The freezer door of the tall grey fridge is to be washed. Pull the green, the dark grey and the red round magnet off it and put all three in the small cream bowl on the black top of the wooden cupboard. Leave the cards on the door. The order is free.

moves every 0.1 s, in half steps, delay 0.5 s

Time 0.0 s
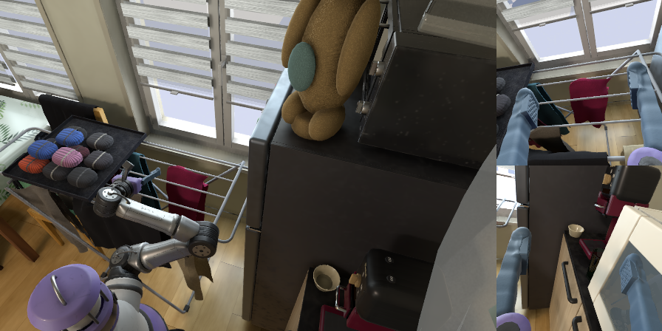C545 R492704250554509584584503446100e450774179 L409701439521531593598497479100e467722380

hold
R500496500 L500496500
R500486500e500486500 L500486500e500486500
R500474500e500474500 L500474500e500472500
R500462500e500462500 L500462500e500462500
R500452500e502452500 L500452500e498456500
R500450500e502450500 L500450500e498454500
R500456500e500456500 L498456500e500458500
R500460500e500460500 L500460500e500460500
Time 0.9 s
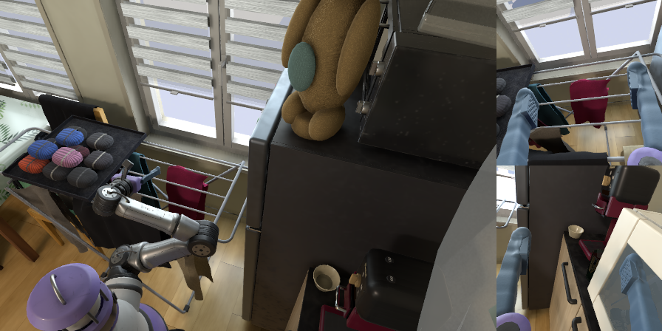C545 R492701250554509584584503446100e450773179 L409699439521531593598497479100e467721380

R500460500e500462500 L500462500e500460500
R500460500e500460500 L500462500e500460500
R500462500e500462500 L500460500e500460500
R500462500e500462500 L500460500e500460500
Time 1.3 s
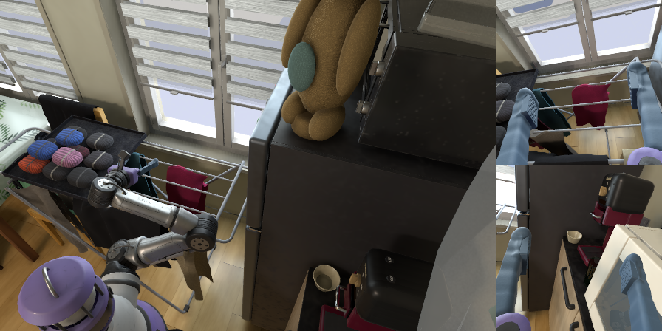C545 R492691251554509584584503446100e451763179 L409689439521531593598497479100e467711380

R500460500e500460500 L500460500e500460500
R500460500e500460500 L500462500e500460500
R500458500e500460500 L500460500e500460500
R500460500e500460500 L500460500e500460500
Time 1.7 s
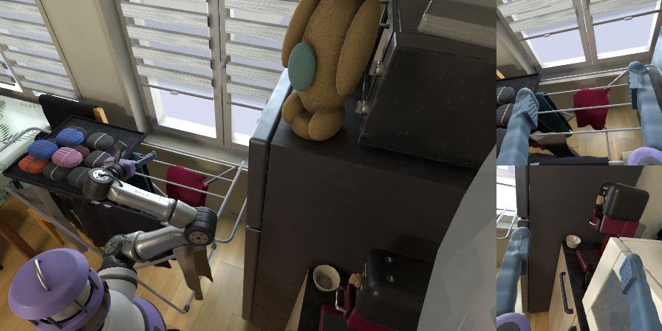C545 R492682250554509584584503446100e451753179 L409680439521531593598497479100e467702380

R500468500e498466498 L500466500e502462500
R500480500e496478499 L500480500e504472499
L500492500
hold
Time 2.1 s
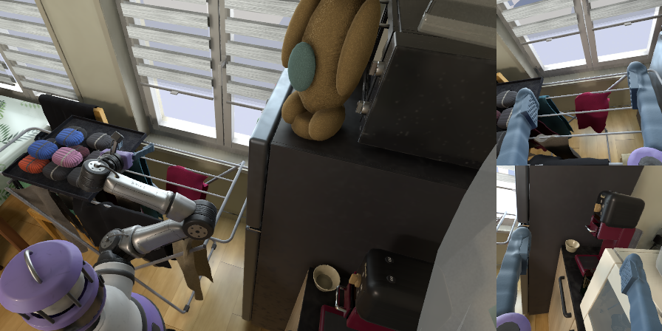C545 R492673250554509584584503446100e451745179 L409671439521531593598497479100e467693380

hold
hold
hold
L514496514507500493500e505512483
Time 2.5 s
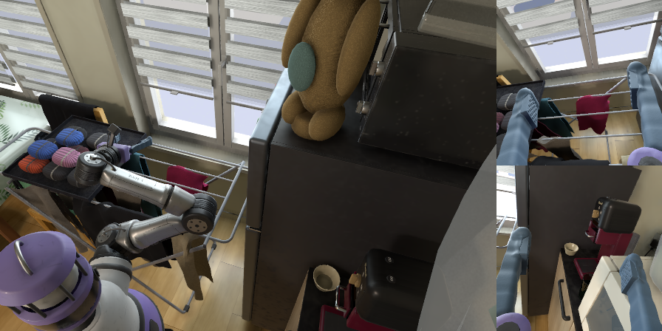C545 R492667250554509584584503446100e450737179 L409665439521531593598497479100e467686379

L531490529516500483496e514526471
L550484545526498473500e526554486
L564482558534494470493e537588504
L572482569538490470500
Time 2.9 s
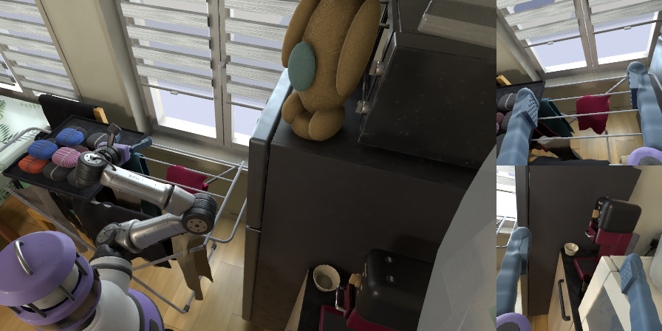C545 R492667250554509584584503446100e450737179 L409665439521531593598497479100e467685379

L574480571542488471497
L574480567543484477500
L573480565542480483497
L575482563541478489500
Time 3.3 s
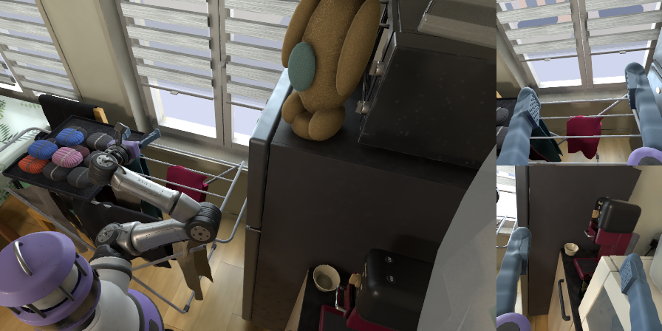C545 R492667250554509584584503446100e450737179 L417662447523514596597485479093e471692376

L577484562541476493496
L579484562541474501500e477594532
L581484560538472512497e482560525
L582486558538472520500e487532522
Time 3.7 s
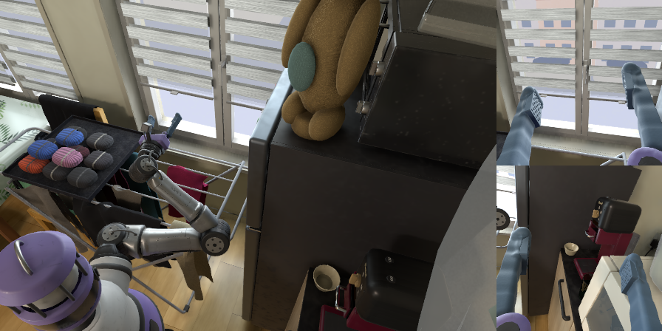C545 R492667250554509584584503446100e450737179 L433658462512480597595473483087e478720381

L584486553539470528496e498502511
L585488547539472538500
L586490541536476545497e502480522
L576492534532480547500e484514561
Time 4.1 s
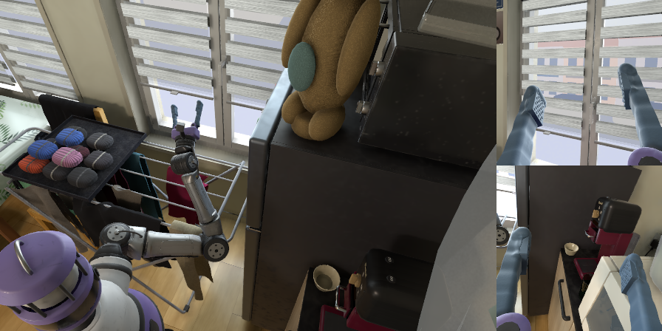C545 R492667251554509584584503446100e450737179 L450654476494452588596475492080e474747388

L566494532530482550497e461548596
L561498529529486554500e433568622
L558498523529490554500e402572644
L555498515527492556500e382556647
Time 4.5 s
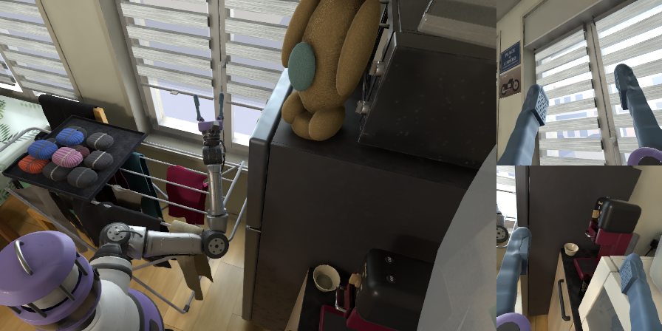C545 R492667250554509584584503446100e450737179 L469652488493428569600499509073e474747391

L553502512527494556496
L550502508525498557500
L550504506525502557500e444478566
L546506507523504557500
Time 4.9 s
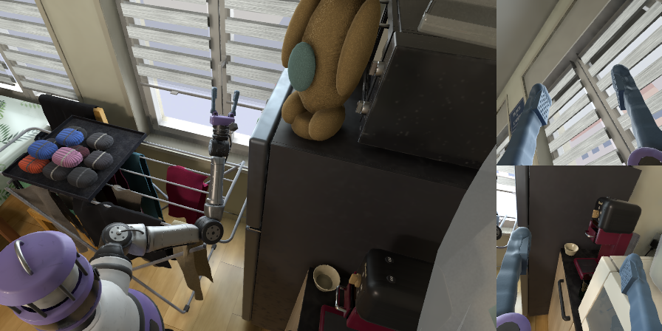C545 R492667251554509584584503446100e450737179 L483651495516415551592532525070e466754409

L539506506523504557496
L537506504524506559500
L535506500523510557500
L532506499521512553500
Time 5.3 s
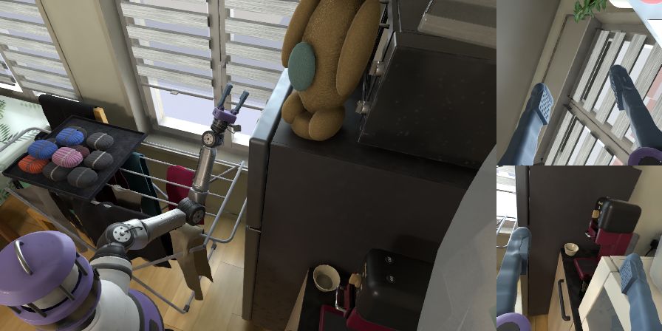C545 R492667250554509584584503446100e450737179 L495652497550421535571560537066e446760434

L528508497518512548500
L518506497514510536500
L510502496508508525497
L506500497504504513500
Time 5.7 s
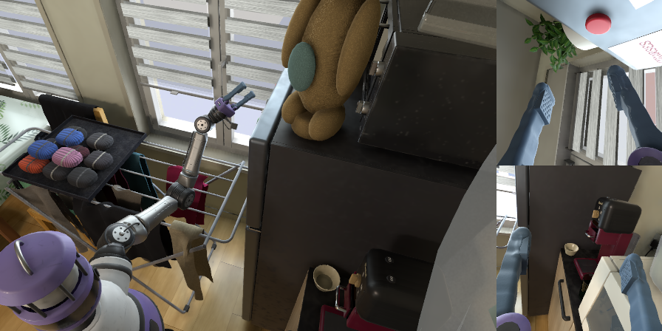C545 R492667251554509584584503446100e450737179 L504653499581445520542578547062e434750447

hold
hold
hold
hold
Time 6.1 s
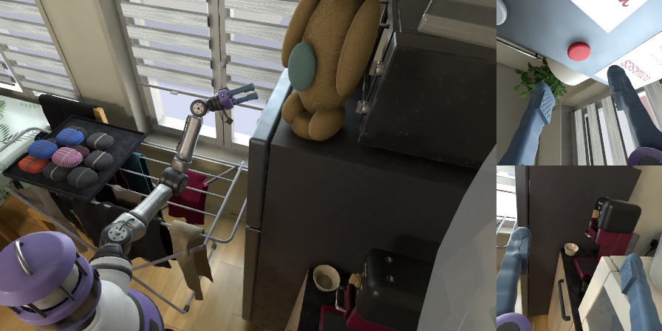C545 R492667250554509584584503446100e450737179 L509655499595471508520582554062e428735453

hold
L518494501494500501492
L541490503488500504500
R502500500 L561484504485500505500
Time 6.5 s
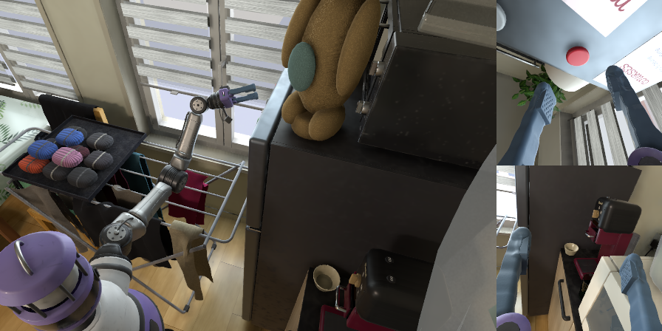C545 R492667251554509584584503446100e450737179 L510655499597475507517582555059e428732454

L572480505481500505500
L561484502485500505500
L545490503490500504500
L529494503
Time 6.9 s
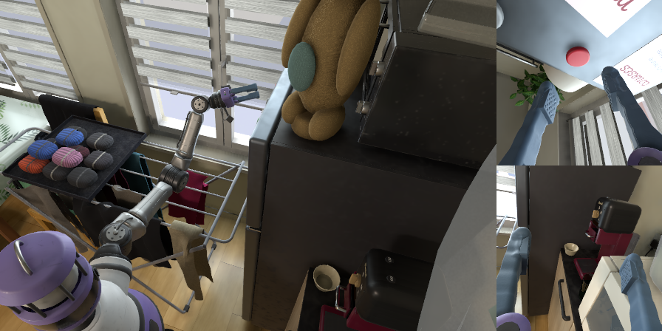C545 R492667251554509584584503446100e450737179 L512654499597476508517584552051e429731453

L516496501
hold
L504500499
hold
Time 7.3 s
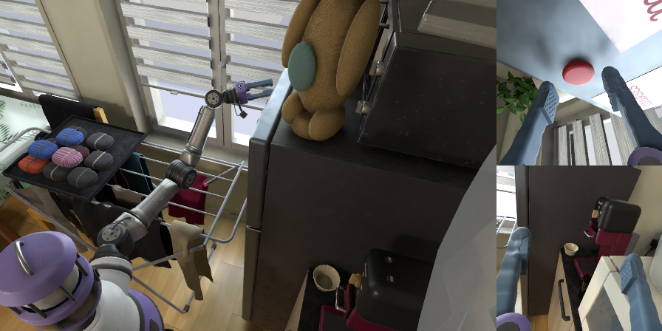C545 R493667250554509584584503446100e450737179 L525651500598480509514589543051e438719449

hold
L504500499500500500480
hold
hold
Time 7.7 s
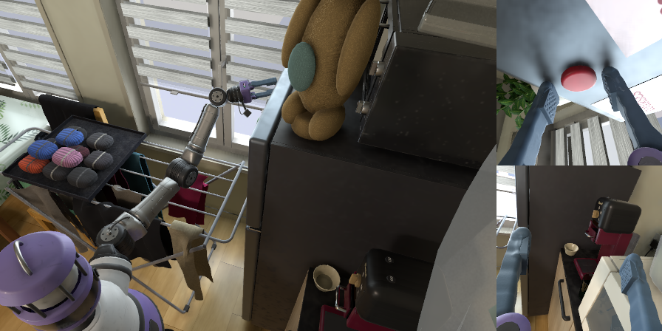C545 R492667250554509584584503446100e450737179 L528650501598481510513590541051e441715447

hold
hold
hold
hold
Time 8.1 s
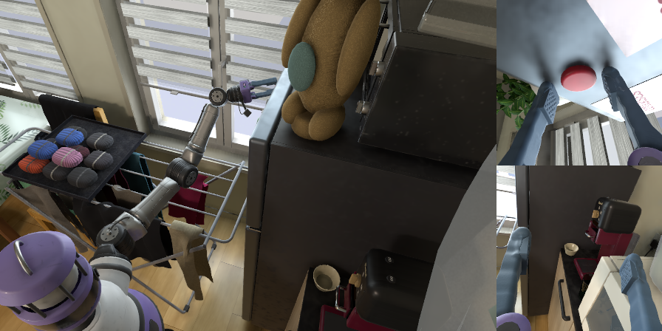C545 R492667250554509584584503446100e450737179 L528650501598481510513590541051e441715446

L498498498
L488500502
L471502509
L450508502500500502500
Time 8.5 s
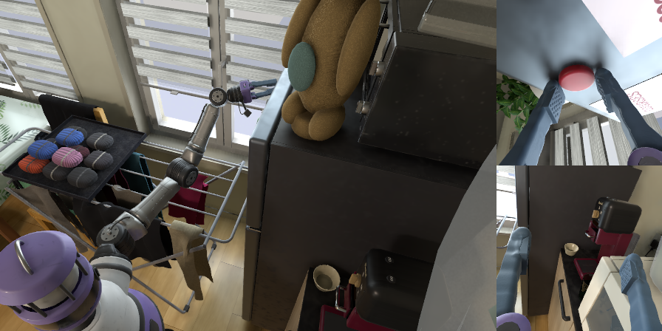C545 R492667251554509584584503446100e450737179 L529651501598481510513590541036e441715447

L430516481505502505500
L431524450508502509500
L449532421508502513500
L464536403510504515500e443554521
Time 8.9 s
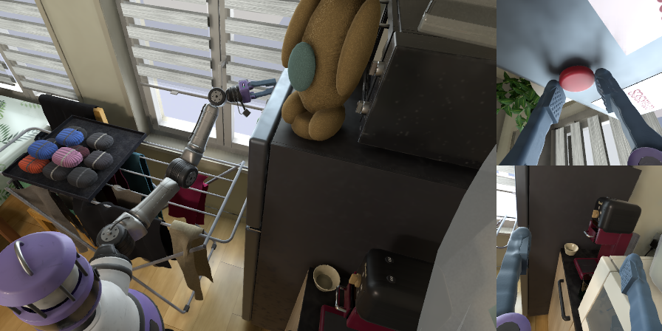C545 R493667250554509584584503446100e450737179 L527650501598481510513590541035e440715447

L469538398512504514500e444544517
L469540398510504515500e446532515
L469540400511504516500e451522512
L469540400513504518500e461514508
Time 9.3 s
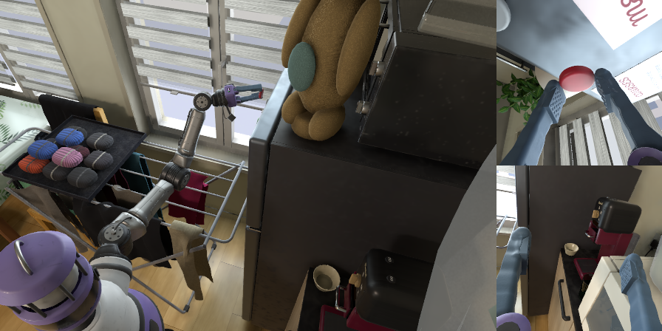C545 R492667251554509584584503446100e450737179 L513654494598485510509589544035e432726453

L469538400513504518500e472512504
L467538400513504518500e478504504
L467540400515504520500e479494506
L467540400515504520500e477484508
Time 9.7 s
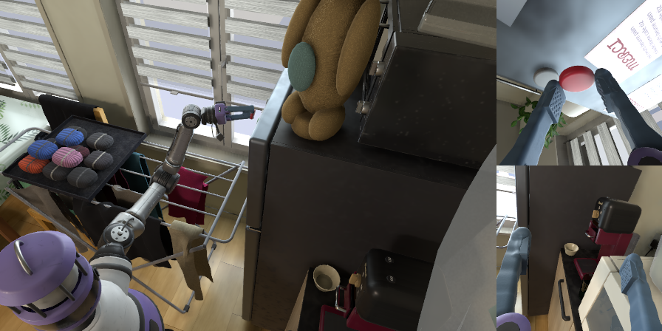C545 R492667251554509584584503446100e450737179 L506663472600495507500586551035e419737457

L467538400515504520500
L467538400516504522500
L467540400516504522500
L474542401515504520500
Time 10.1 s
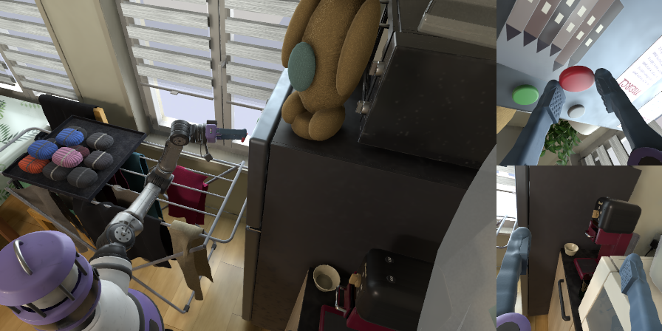C545 R492667251554509584584503446100e449737179 L499671450600508506491579560035e412739458

L486548401516506522500
L503554404516504522500
L520558410516504522500
L535562419516504522500e590486465
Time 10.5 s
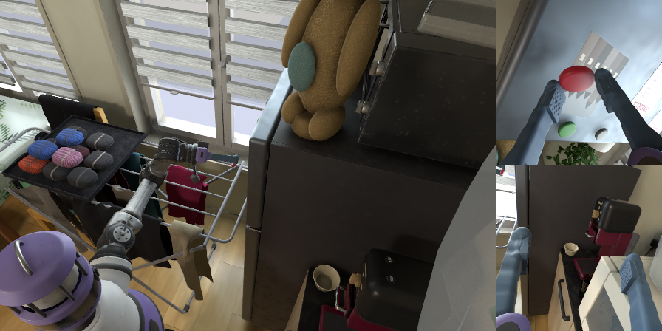C545 R492667250554509584584503446100e450737179 L492680427597522506480569569035e407733460

L552566431515504520500e571488466
L564568443515504520500e567498463
L573568454515502520500e565508461
L579566461515502518500
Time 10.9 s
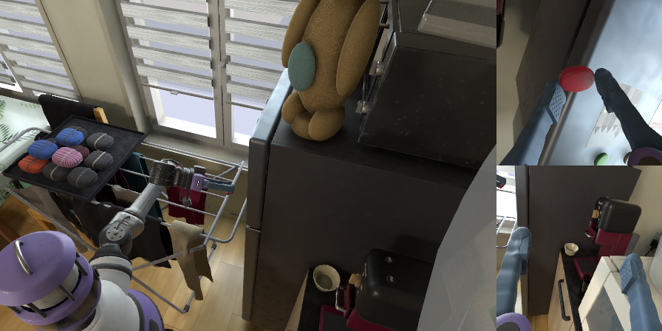C545 R492667251554509584584503446100e450737179 L490691406593536507472557578035e420728457

L579564463513504518500
L579564463513504518500
L579564463513502518500
L581566462513502516500
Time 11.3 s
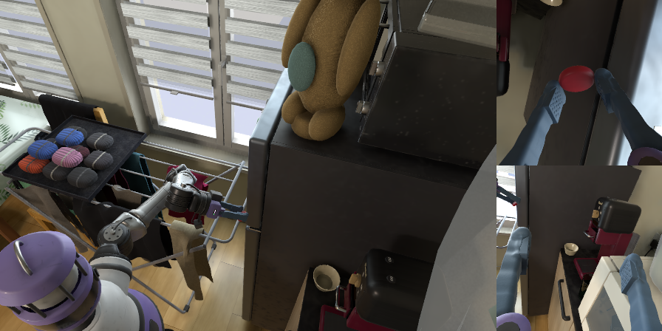C545 R492667250554509584584503446100e449737179 L502706392586550510466542584035e438727449

L581564462512504514500
L581564464512504514500
L581564464510502515500e541504443
Re507502503 L581564462510502513500e535502444
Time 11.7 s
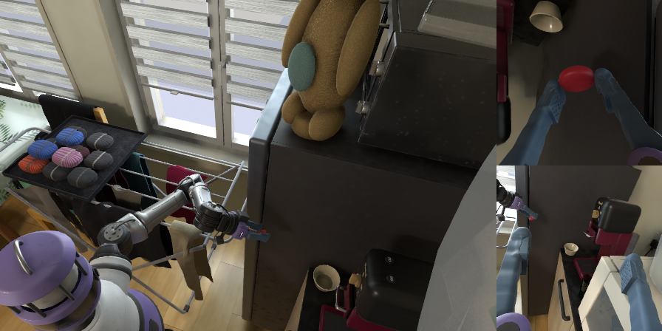C545 R492667251554509584584503446100e449737179 L520720383578560514463527589035e451729439

L581562462510502511500
L579562465508502511500
L576558467506502509500
L563550474505502505500e523518440
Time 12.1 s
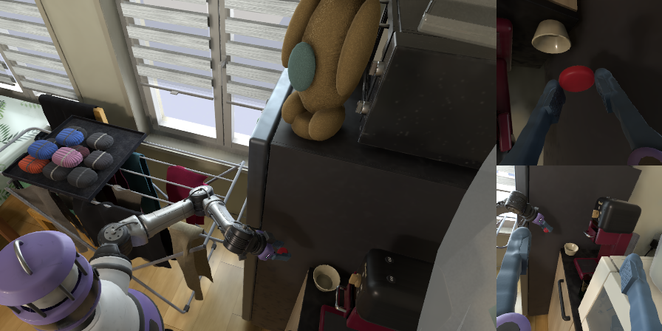C545 R492667251554509584584503446100e449737179 L538735375570568520462513592035e461732427

L545536480502502502500
L527520490
L512508496
L502502500
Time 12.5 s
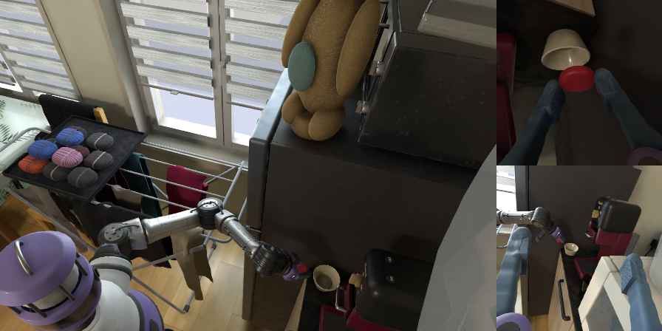C545 R492667250554509584584503446100e450737179 L555748367564573525462502592035e470733413

hold
hold
L513508508
L529516514
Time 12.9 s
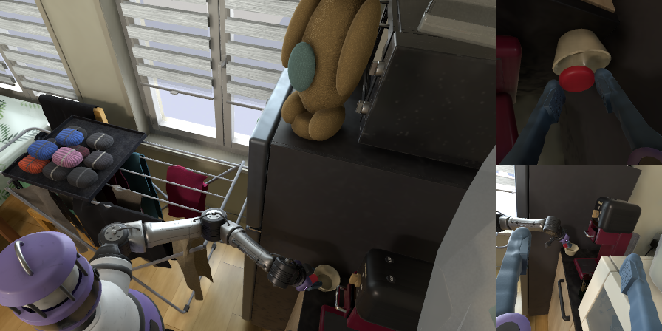C545 R492667250554509584584503446100e450737179 L564755363563573525463500593035e473735403

L541522518
L548526521500500500500
L548532523
L544538521
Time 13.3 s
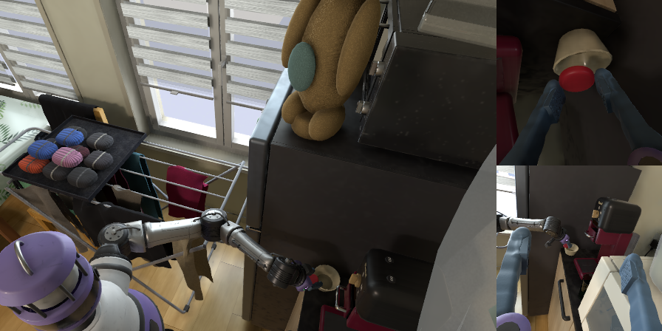C545 R492667250554509584584503446100e450737179 L564755363563573525463500593035e473736403

L533544515
L520546509
L509536505
L504524501
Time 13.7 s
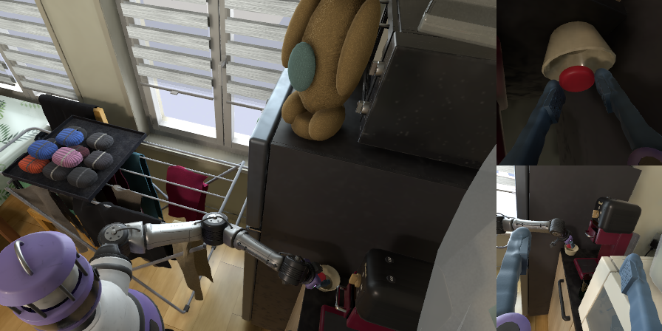C545 R492667250554509584584503446100e450737179 L573761367562574525463500593035e474736399

L502512500
hold
hold
L500498500500500500510
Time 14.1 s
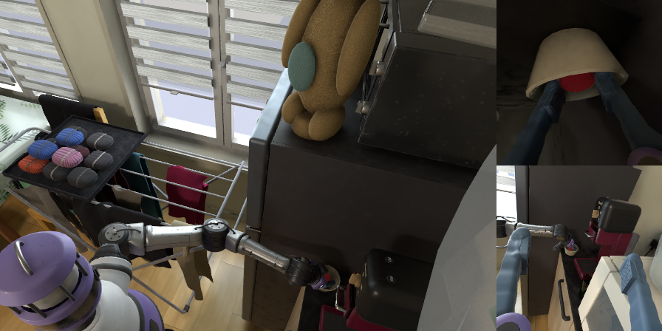C545 R492667250554509584584503446100e450737179 L580770370563574525463500593035e475738394

L500498500500500500503
L500496500
L496482499
L489460498e500482512
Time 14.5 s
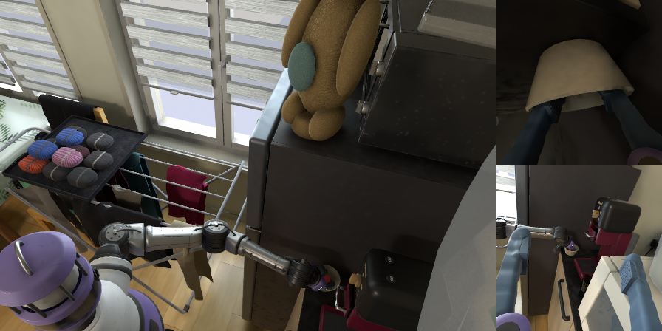C545 R492667250554509584584503446100e450737179 L580772370563574525463500593035e475740393

L477436498e498472525
L463420498498500498500e494470539
L448416506497500494500
L437420512497502492500
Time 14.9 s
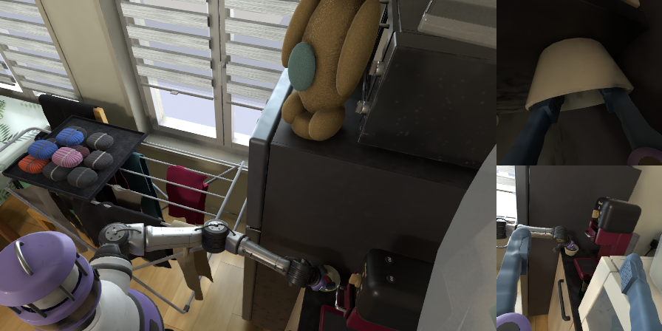C545 R492667250554509584584503446100e450737179 L580772370563574525463500593039e475740393

L431422513496502490500
L429424514496502488504
L429424514496502487500
L430424516494502487508
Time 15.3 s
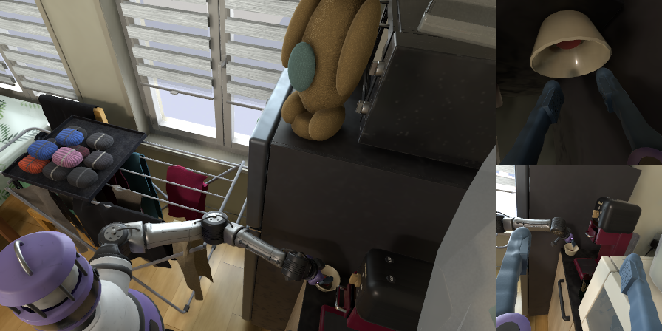C545 R492667250554509584584503446100e450737179 L574757369564573524463501593039e475735399

L430422516494502487500e474480549
L429422514494504487505e475476543
L431422513493504485500e473480543
L431422513493504485500
